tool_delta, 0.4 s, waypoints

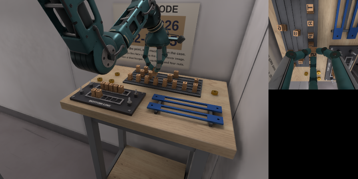R 88 256 638, 1 100 0, -80 1 -60, 16, tips 0 -16 153, 16 9 153, -13 7 152. Base. Camera 354, -1 50 87, 100 1 0

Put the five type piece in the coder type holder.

R447660500499500500486t500511495i487491493m510495495 B500500500
